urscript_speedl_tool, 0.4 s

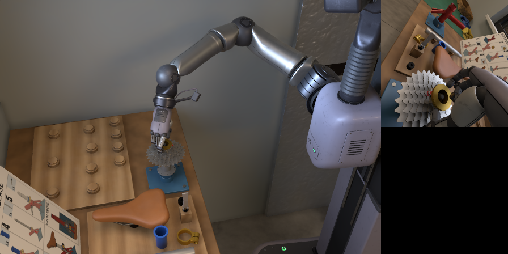R -80 896 954, 0 100 2, -26 2 -96, 30, tips 13 10 91, 13 68 91, 5 37 62, -8 34 55. Base. Camera 1044, 0 65 76, 100 1 0

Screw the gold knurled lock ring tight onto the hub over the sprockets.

speedl(in_tool([0.001, -0.001, 0.000, -0.01, 0.01, -1.69]), a=5)
rq_move(160)
set_thumb([0.000, 0.000, 0.000])
set_index([0.000, 0.000, 0.000])
set_middle([0.000, 0.000, 0.000])
set_ring([0.000, 0.000, 0.000])
set_base([0.000, 0.000, 0.000])
